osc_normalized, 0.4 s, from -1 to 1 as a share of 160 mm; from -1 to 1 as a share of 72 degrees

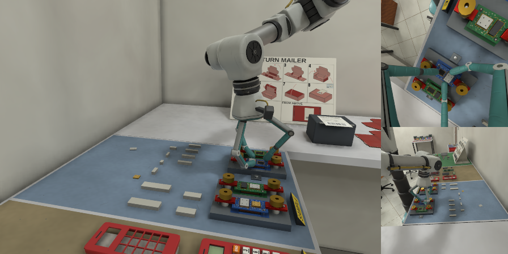R 266 -299 5, -21 -8 -97, 98 -2 -21, 29, tips 0 -21 167, 18 10 167, -18 11 167. Base. Camera 308 315 298, 21 -93 -30, -97 -22 2

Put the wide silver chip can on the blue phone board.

[-0.001, -0.001, 0.037, 0.000, 0.000, 0.000, 0.63, 0.000, 0.000, 0.000, 0.002, 0.008, 0.002, 0.000, 0.000, 0.000, 0.000, 0.000, 0.000]
